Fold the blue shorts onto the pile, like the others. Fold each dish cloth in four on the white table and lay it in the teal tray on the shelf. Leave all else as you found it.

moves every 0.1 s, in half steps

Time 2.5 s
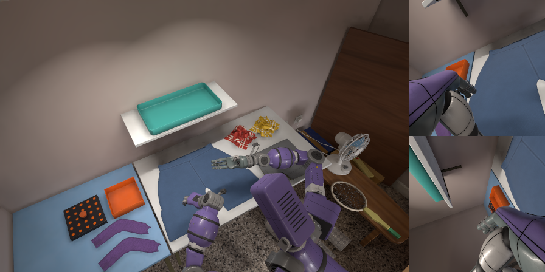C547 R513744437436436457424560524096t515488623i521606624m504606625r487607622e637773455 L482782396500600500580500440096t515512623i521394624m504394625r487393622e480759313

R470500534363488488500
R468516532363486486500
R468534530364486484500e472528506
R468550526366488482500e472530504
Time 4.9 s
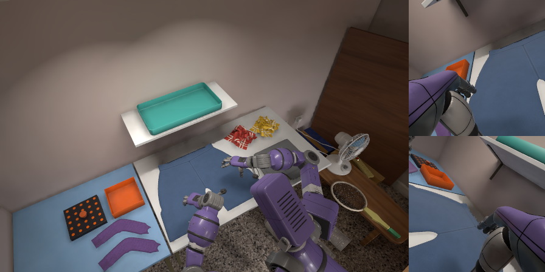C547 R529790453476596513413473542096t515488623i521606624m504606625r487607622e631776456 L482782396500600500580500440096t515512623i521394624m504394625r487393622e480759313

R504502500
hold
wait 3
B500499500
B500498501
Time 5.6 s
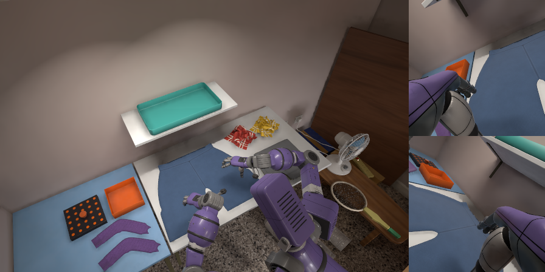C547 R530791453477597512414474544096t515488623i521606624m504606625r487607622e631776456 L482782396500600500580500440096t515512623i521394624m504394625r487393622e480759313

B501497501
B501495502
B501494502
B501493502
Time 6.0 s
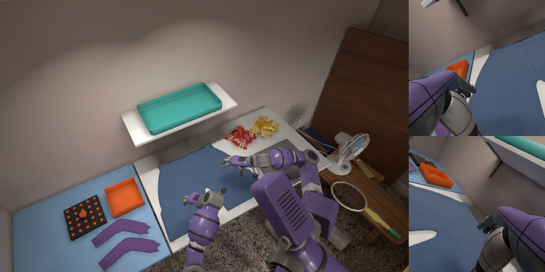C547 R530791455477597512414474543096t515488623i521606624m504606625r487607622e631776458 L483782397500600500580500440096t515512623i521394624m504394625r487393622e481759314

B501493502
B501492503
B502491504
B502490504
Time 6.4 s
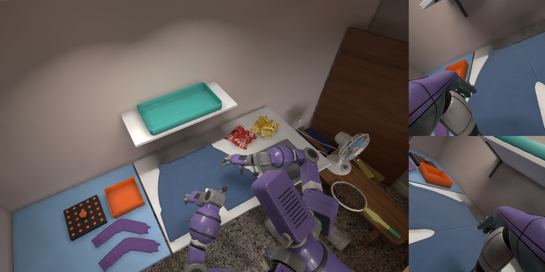C547 R531791457477597512413474542096t515488623i521606624m504606625r487607622e631776462 L484782399500600500581500441096t515512623i521394624m504394625r487393622e483759316

B502490503
B502490503
B502489504
R500500500 B502489504
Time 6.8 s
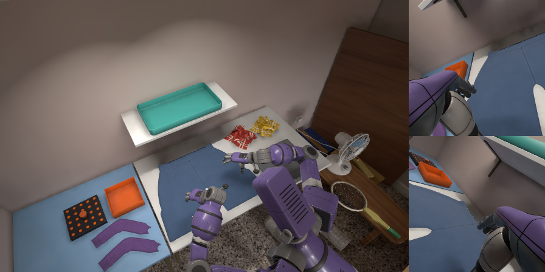C547 R531791460477597512413474542096t515488623i521606624m504606625r487607622e632776466 L485782402500600500581500442096t515512623i521394624m504394625r487393622e485759319

B502489504
B502489504
B501490504
B501490503
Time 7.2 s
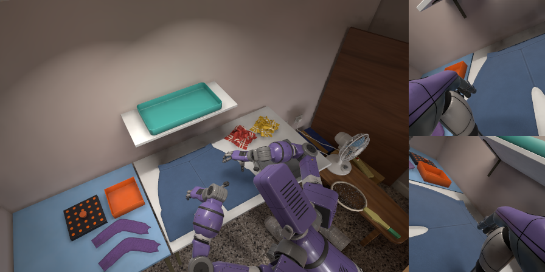C547 R532791463477597511412474541096t515488623i521606624m504606625r487607622e632776470 L486782405500600500582500443096t515512623i521394624m504394625r487393622e487759321

B502491503
B502491503
B502491503
B501492503
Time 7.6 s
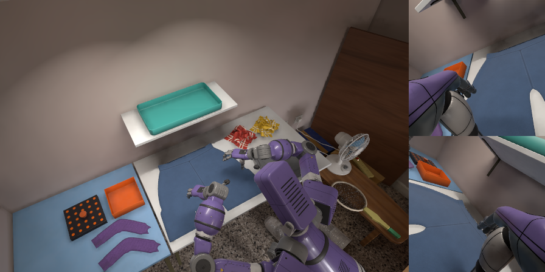C547 R532791466476597511412474540096t515488623i521606624m504606625r487607622e633776474 L487782407500600500583500444096t515512623i521394624m504394625r487393622e489759324

B501494502
B501495502
B501496501
B500497501
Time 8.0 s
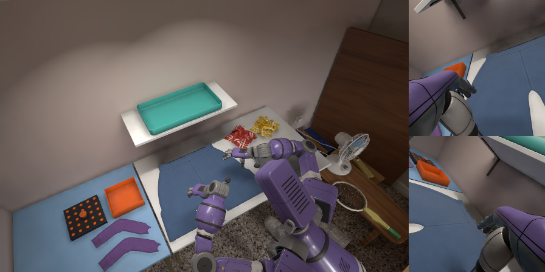C547 R532791468476597511412474539096t515488623i521606624m504606625r487607622e633776476 L488782409500600500583500444096t515512623i521394624m504394625r487393622e490759325

B500498501
hold
hold
hold
hold
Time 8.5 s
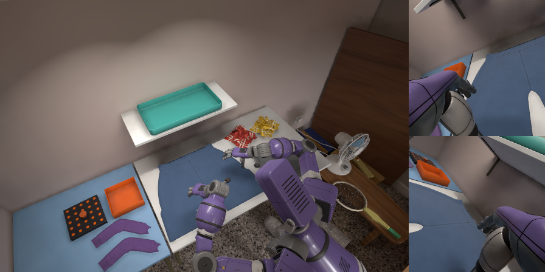C547 R533791468476597511412474539096t515488623i521606624m504606625r487607622e633776477 L488782409500600500583500444096t515512623i521394624m504394625r487393622e490759326

hold
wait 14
B503500499
B513498493
B529494486
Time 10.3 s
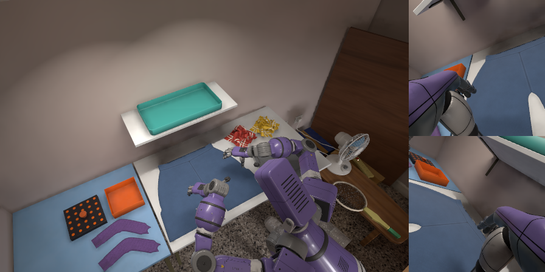C547 R532790471476596512412474540096t515488623i521606624m504606625r487607622e633776478 L487782412500600501582500443096t515512623i521394624m504394625r487393622e489759327

B544491478
B551490475
B549491476
B542492480
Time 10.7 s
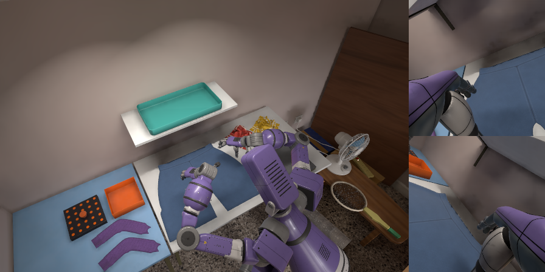C547 R526791492477597513415474546096t515488623i521606624m504606625r487607622e628776490 L477782436500600500578500438096t515512623i521394624m504394625r487393622e474759350

B528495486
hold
hold
hold
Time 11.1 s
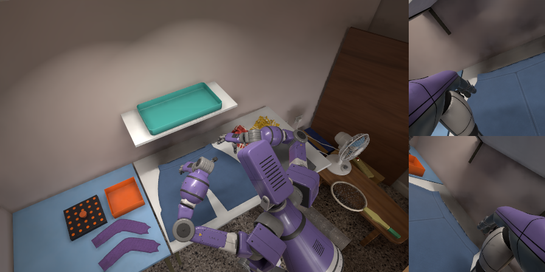C547 R525790496477597513416474547096t515488623i521606624m504606625r487607622e626776495 L475782441500600500577500436096t515512623i521394624m504394625r487393622e469759359

hold
hold
hold
hold
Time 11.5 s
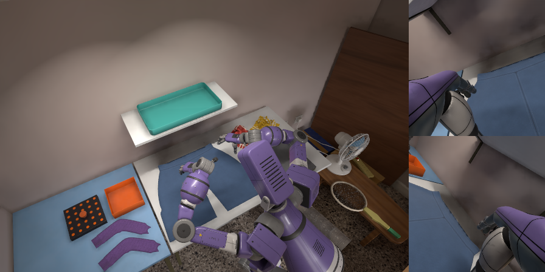C547 R525791496477597513416474547096t515488623i521606624m504606625r487607622e626776495 L475782441500600500577500436096t515512623i521394624m504394625r487393622e469759358

R494504502500494498500t500504501i500497501m500496500r500496500 L520500499500514500500t500497501i500503501m500504500r500504500
R486510507502490496500t500509501i500491501m500490500r500491500 L538502497500528500500t500491501i500509501m500509500r500510500
R485512509502488496500t500511501i500489501m500488500r500488500 L548504497500532500500t500488501i500511501m500512500r500512500
R485510509502488496500t500512500i500488500m500488500r500488500 L550504498500532500500t500488500i500512500m500512500r500512500
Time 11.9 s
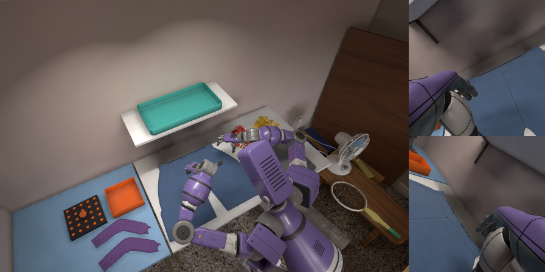C547 R523793498479597512412476541083t515498624i521595626m504596625r488596622e625777495 L483783441500600500564500424083t515502625i521405626m504404625r488404622e469760357

R485510511502486496500t500512500i500489500m500488500r500488500 L552506500500534500500t500489500i500511500m500512500r500512500
R483512513502486496500t500512500i500489500m500488500r500488500 L554508500500534500500t500488500i500511500m500512500r500512500
R483512513502488494500t500513500i500488500m500488500r500488500 L556508500500534498500t500487500i500512500m500512500r500512500
R483510513502488496500t500506500i500495500m500495500r500495500 L558510500500534498500t500495500i500501500m500501500r500504500
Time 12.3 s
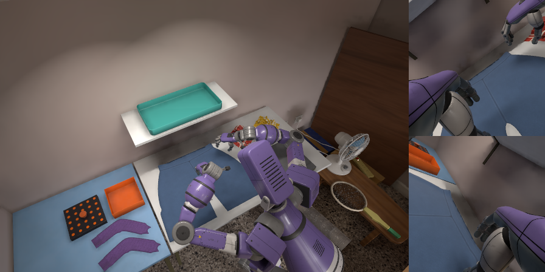C547 R519795500482598512408479533054t515512624i521581626m504581625r488582622e622778496 L494784441500600500544500410054t515488624i521419626m504418625r488419622e469762358

R485510515502488496500t500504500i500495500m500495500r500495500 L558510502500534500500t501483498i500508499m500504499r500504500
R485512517502488496500t500499500i500499500m500499500 L560512502500534500500t500499500i500503500m500504500r500503500e503502512
R485512517502486496500t500509499i500494499m500496499 L562512504500532500500t500494500i500505500m500504500r500503500
R485510517502486496500t500501500i500498500m500498500 L562514504500532498500t501482496i500513498m500509499
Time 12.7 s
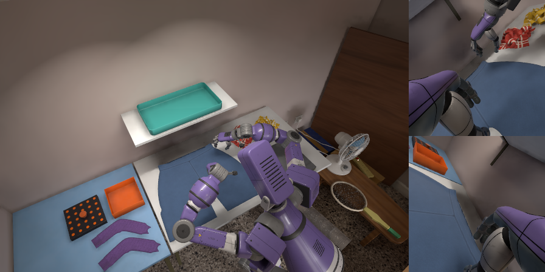C547 R517797503483598511405481525049t515515624i521578625m504579625r488579622e618779496 L505786441499600500524500403045t515482624i521422625m504421625r488421622e469763360

R485512519502488496500t500508499i500495499m500497499 L566514503500534498500t500502500i500501500m500501500
R485512519502488496500t500498500i500501500m500500501 L566514503500534500500i500497500
R485512521502488494500 L567514505500534500500t499513502
R487510521502488494500 L567514505500532500500
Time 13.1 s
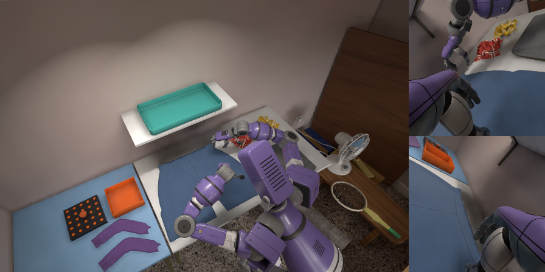C547 R513800508487599511402485514045t515517624i521577625m504578626r488578622e614780497 L521790442499600500496500400045t515483624i521423625m504423625r488422622e470766366

R487512521502488496500 L571516505500532498500
R487512521504486496500 L571516505500532498500
R486512523506486494500 L573518507500532500500
R486510525508488493500 L575520509500532500500
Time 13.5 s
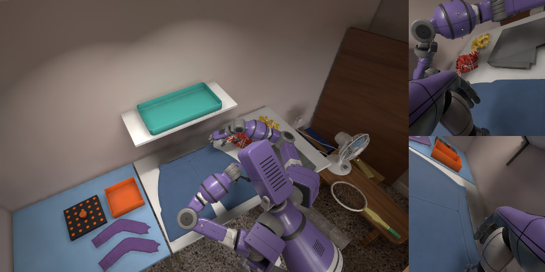C547 R511802513490599512401489504046t515516624i521577625m504578626r488578622e610780497 L536793444499600500473500404047t515484624i521422625m504423625r488422622e473768374

R486512527508488493500 L581524508500534500500e524506550
R486512527506486494500 L581526510500532500500
R484512527506486494500 L583526510500532498500
R484512529506488494500 L587528512500534498500
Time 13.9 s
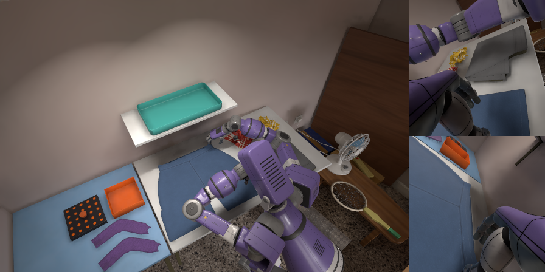C547 R508805519493599516400494494046t515516624i521577625m504578626r488578622e603781497 L554799446500600500450500413047t515484624i521422625m504423625r488422622e479770386

R484512531506488494500 L587530512500532500500
R484512531508486495500 L589532514500532500500
R482512531508486495500 L593532513500534498500e550514559
R484512529506488494500e466490496 L587530514502530498500e548490549
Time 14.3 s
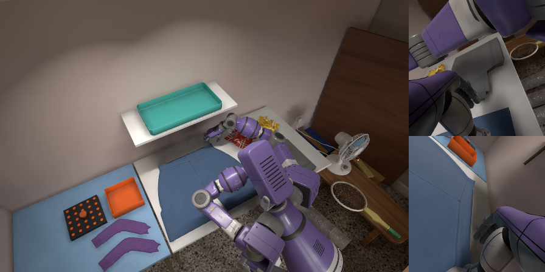C547 R504807525495598519401498484046t515516624i521577625m504578626r488578622e596780496 L573805449500600499431499427047t515484624i521422625m504423625r488422622e489774399

R491508519504492496500 L555518508502518500500e528482528
L520506503e511488509
Le498498498
L498500500500500498500
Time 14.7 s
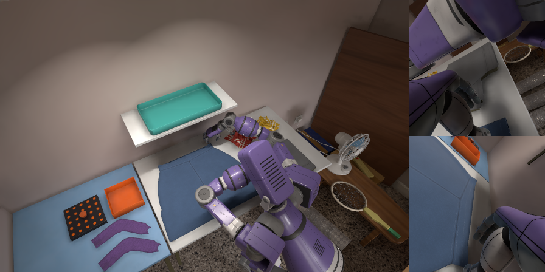C547 R503808527496598520402500482046t515516624i521577625m504578626r488578622e594779496 L578807449500600500427500431047t515484624i521422625m504422625r488422622e492771403

hold
L500500500
R500502500 L500502500
R498510504498500500500 L500512500e498488498
R496520506494500500500 L502524500e498484498
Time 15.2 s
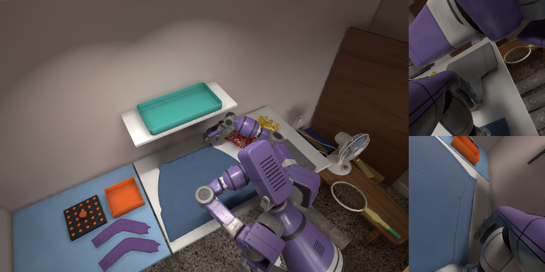C547 R503809527496598520402500482046t515516624i521577625m504578626r488578622e593780496 L578808449500600500427500431047t515484624i521422625m504422625r488422622e492771402

R496526506492500503500 L502528500e500506500
R496526506494500502500 L502530500
R498526506494500502500 L502532500
R498528504492500503500 L502532500
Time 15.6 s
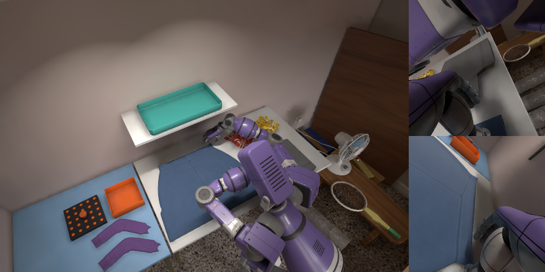C547 R503814528495599515402498482046t515516624i521577625m504578626r488578622e592782495 L578814449500600500427500431047t515484624i521422625m504422625r488422622e492773402

R498528504492500503500 L502530500
R498528504494500502500 L502530500
R500528502496500500500 L500530500
R500528502496500500500 L500530500
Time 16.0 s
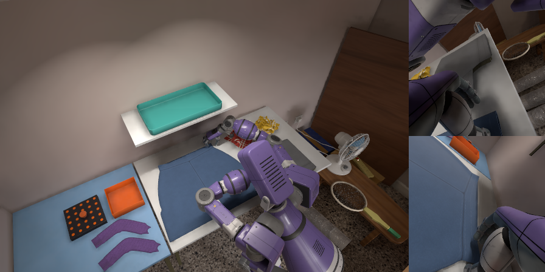C547 R503820529493599511402495482046t515516624i521577625m504578626r488578622e591785495 L578820449500600500427500431047t515484624i521422625m504422625r488422622e492777402

R500528500 L500528500
R500528500 L500528500
R500516500 L500520500
R500506500 L498508502
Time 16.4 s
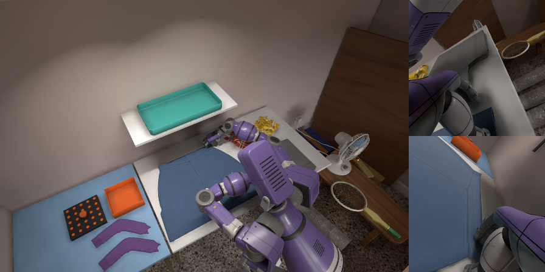C547 R502825529493599509402495482046t515516624i521577625m504578626r488578622e591787494 L579825449500600500427500431047t515484624i521422625m504423625r488422622e492780402

L498508502
Rt500499501i500501501 Lm500499500
Rt500502501i500498501m500496500r500497500 Lt500497500i500502500m500502500r500503500
Rt500504500i500496500m500494499r500495500 Lt500495500i500505500m500504500r500505500
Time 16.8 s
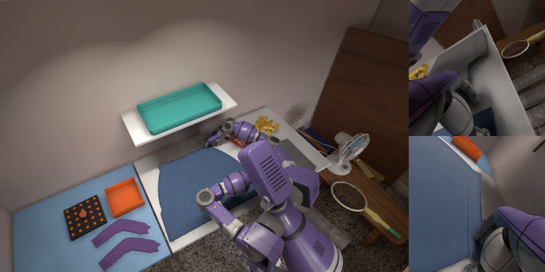C547 R503825529493599509402495482046t515516624i521577626m504577626r488578622e591787494 L578825449500600500427500431046t515484624i521422625m504423625r488422622e492780402

Rt500505500i500494500r500495500 Lr500505500
Rt500505500i500494500m500494500r500495500 Li500505500m500504500r500505500
Rt500505500i500494500r500495500 L500506502i500504500m500504500r500505500
Rt500505500i500493499m500496500r500495500 Lt500495500i500504500m500504500r500505500
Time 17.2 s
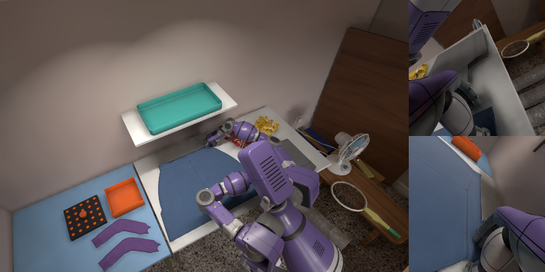C547 R502825529493599509402495482037t514520625i521573626m504570626r488571622e591787494 L578825449499600500427499431040t515483624i521428625m504428625r488429622e492780402

Rt501506500i500492500m500494500r500495500 Lt500499500i500504500m500504500r500505500
Rr500495500 Li500504500m500504500r500505500
Rt501506500i500494500m500495500r500495500 Li500504500m500504500r500505500
Rt500506500i500491499m500494500r500495500 Lt500499500i500504500m500504500r500505500
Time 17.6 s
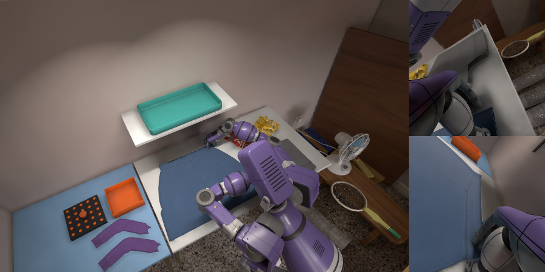C547 R502825529493599509402495482025t515525625i521567626m504563625r488564622e591787494 L578825449500600500427499431035t515484624i521434625m504434625r488436622e492780402

Rt500506500i500491499r500495500 Li500504500m500504500r500505500
Rt500506500i500492499m500495500r500495500 Li500504500m500504500r500505500
Rt500506499i500492499m500494499r500495500 Li500504500m500504500r500505500
Rt500507499i500492499r500495500 L498506500i500504500m500504500r500505500
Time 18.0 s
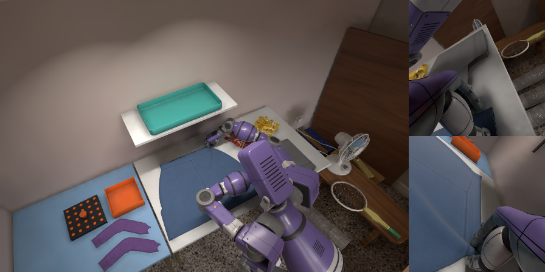C547 R502825529493599509402495482012t515531625i521560626m504556625r488558622e591787494 L578825449500600500427500431030t515484624i521439625m504439625r488442622e492780402

Rt500506500m500495500r500495500 Li500504500m500505500r500505500
Rt500505500i500498499m500496500r500495500 Li500505500m500505500r500505500
R502506502t500505500m500496500r500494500 Li500505500m500505500r500505500
Rt500507499m500495500r500494500 Li500505500m500505500r500506500
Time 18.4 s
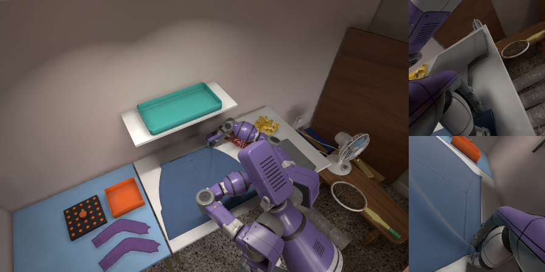C547 R502825529493599509402495482006t514535625i521559626m504553626r488552622e591787494 L578825449500600500427500431024t515483624i521444625m504444625r488448622e492780402

Rt501508500m500494500r500494500 Li500505500m500505500r500506500
Rt501503499m500494499 Li500505500m500505500
Rt502518494i499490497m500494497 Li500505500m500505500
Rt504533485i498481493m501490494 Li500506499m500505500
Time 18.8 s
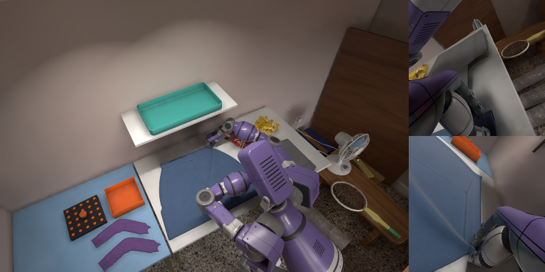C547 R502825529493599509402495482002t514537625i521558625m504550626r488547622e591787494 L578825449500600500427500431019t515483624i521449626m504450626r488453622e492780402

Rt506543477i498475489m501487492 Lt500487499m500502499
Lt502471494i499512494m500506496
Lt504458487i498518491m501510494
Rm499486492 Lt504461484i497519490m501511494
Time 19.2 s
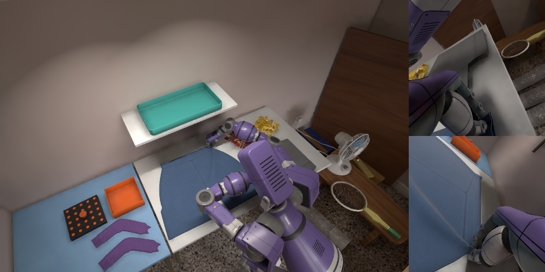C547 R502825529493599509402495482000t515539625i521556625m507552627r488547622e591787494 L578825449500600500427500431001t515471623i521455624m505453624r488453622e492780402

Lt504464485m501511495
Lt504463484i497520489m500511495
R500504502 L500504500t505462483
Lt505461482i497519489
hold
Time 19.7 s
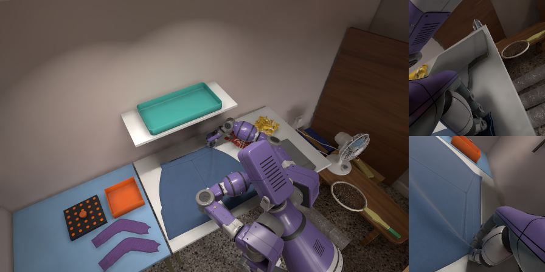C547 R502824529493599509402495482000t514539625i521555625m503551626r488547622e591787494 L578825449500600500427500431000t515470624i521456623m504455625r488453622e492780402

hold
hold
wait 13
R500494500 L496490498
R498484498 L492476497
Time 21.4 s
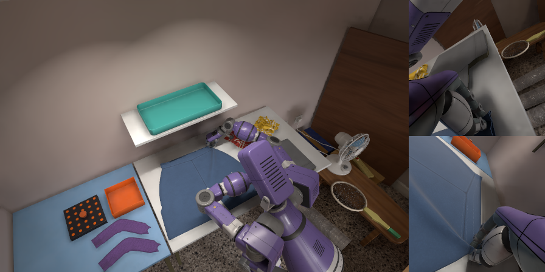C547 R502824529493599509402495482000t514539625i521555625m503551626r488547622e591787494 L578825449500600500427500431000t515469624i521455624m504455625r488453622e492780402

R496476498 L492466497
R494472496 L492464495
R494472498 L492464495
R494474498 L490464495t504462482
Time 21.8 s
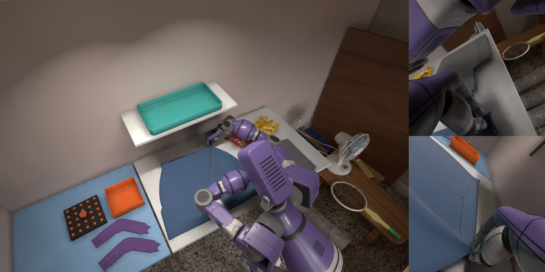C547 R501820528493599509402495482000t514539625i521555625m503551626r488547622e590785495 L576818448500600500427500431000t516469624i521454624m504455625r488453622e490776401

R496474498 L490464495
R496476498 L492468495e491474493
R498484498 L496480496
L500492500
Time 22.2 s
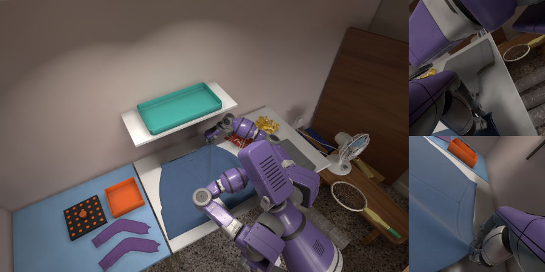C547 R500814528493599509402495482000t514539625i521555625m503551626r488547622e589783495 L574811447500600500427500431000t516469624i521454624m504455625r488453622e489771399

hold
hold
hold
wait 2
R496490498506500504500 L490476495500500496500
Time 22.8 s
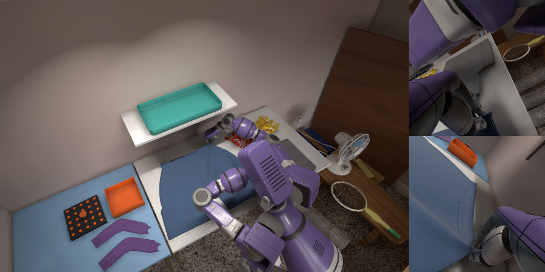C547 R500814528493599510402495482000t514539625i521555625m503551626r488547622e589783495 L574810447500600500427500431000t516469624i521454624m504455625r488453622e489771399

R492480495513500507500e518492505 L481454491499500492500
R489476491517500509500 L475446488499500490500
R491476491517500509500 L475446488499500490500
R491480493515500509500 L473448488499500490500
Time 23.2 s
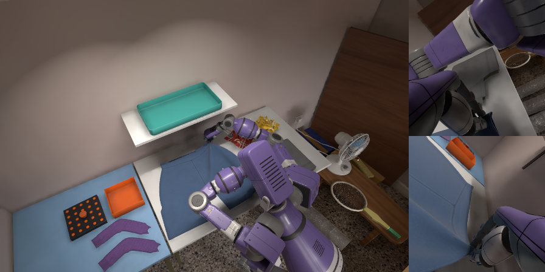C547 R498809526487597521402491481000t514539625i521555625m503552626r488547622e593782496 L569799445508600500428506431000t516468624i521454624m504455625r488453622e485769394

R489480493515500509500 L473450488499502490500
R487480491515500509500 L471454486499502490500
R489482491517500509500 L469454486499500490500
R489484491515500507500 L469458484499500490500
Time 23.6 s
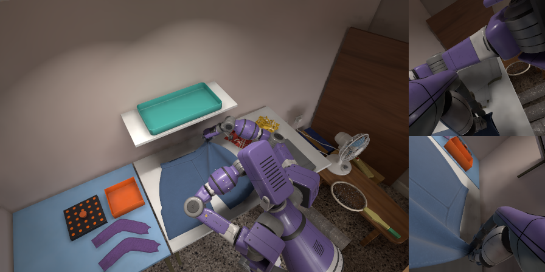C547 R496805525482594530403488480000t514539625i521555625m503552626r488547622e595782496 L564790442514599500428510432000t516468624i521454624m504455625r488453622e480769388

R487484491515500507500 L467460484499500490500
R485484491514500505500m503485492 L465462485499500492500
R485486491512500501500 L465462485499500492500e482496467
R485486491510498499500m503485492 L465464483499502492500e481498465
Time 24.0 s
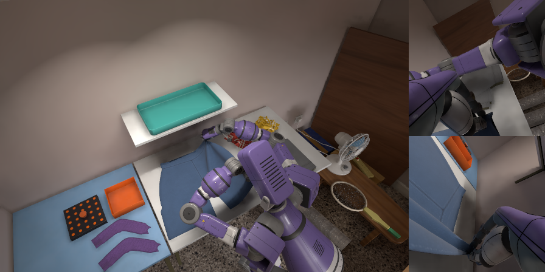C547 R493802523479589540403487479000t514539625i521555625m501551626r488547622e595781496 L556781439521598500429516432000t516468624i521454624m503455625r488453622e476769381

R483486489510498499500i498477489 L461466481499502492500
R483486491512500499500 L458466479499500492500
R483486491512500499500t506540478 L458468479499500492500
R483488489512500499500 L456470479499502492500
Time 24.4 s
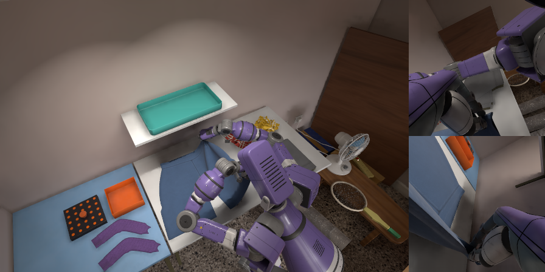C547 R489798521479586547403489477000t515539625i522555626m503552627r488547622e592780496 L548774434527596500429520432000t516468624i521453624m503455625r488453622e473770374

R483490487512498499500 L454470479497502492500
R481490489512498499500 L452470477497500492500
R481490489510500499500 L452472475499500492500
R481492487510500499500 L450476474499502492500
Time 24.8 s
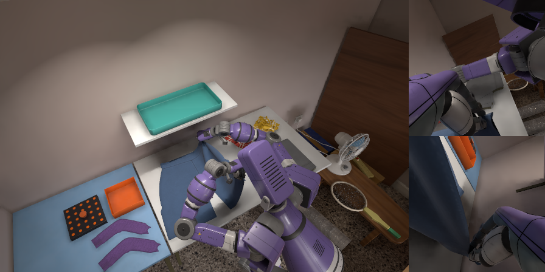C547 R486797520479582553403492476000t515539625i522555626m503552627r488547622e589779495 L539769430532595500430523433000t516468624i521453624m503455625r488453622e470772367

R481492489510500499500 L450480476500502494500
R488496495508500499500 L469488486500500496500
R496498498 L490494495
L500498500
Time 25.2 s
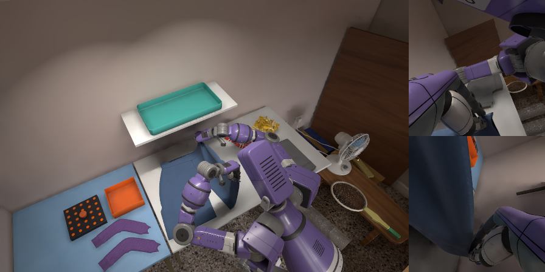C547 R483795518480579557403493475000t515539625i522555626m503552627r488547622e587778495 L533766427535594500430526433000t516468624i521453624m503455625r488453622e469773362

hold
hold
hold
hold
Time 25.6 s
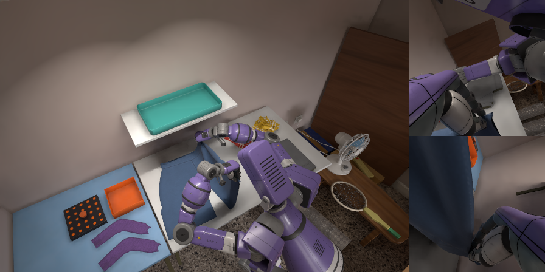C547 R483795518480579557403493475000t515539625i522555626m503552627r488547622e587778495 L533766427535594500430526433000t516468624i521453624m503455625r488453622e469773363

hold
hold
hold
hold
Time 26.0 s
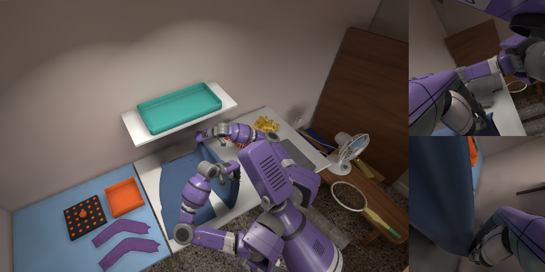C547 R483795518480579557403493475000t515539625i522555626m503552627r488547622e587778495 L533766427535594500430526433000t516468624i521453624m503455625r488453622e469773363

B500502500
B502507500
B506514500
B509520500
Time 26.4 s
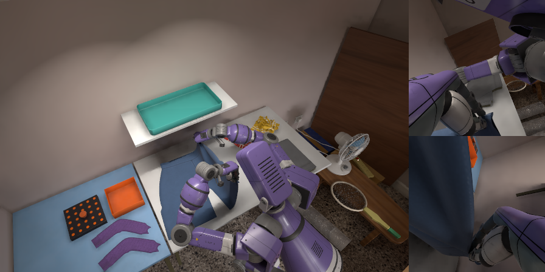C547 R481795517480579557403493475000t515539625i522555626m503552627r488547622e584778493 L531766425535594499430525433000t516468624i521453624m503455625r488453622e466773361

B510525500
B512530500
B513534500
B515536500
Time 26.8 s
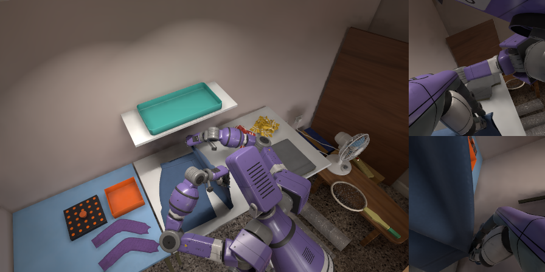C547 R470795511480579557403493475000t515539625i522555626m503552627r488547622e573778487 L519766419535594499430525433000t516468624i521453624m503455625r488453622e455773355

B515536500
B515536500
B514535500
B513532500
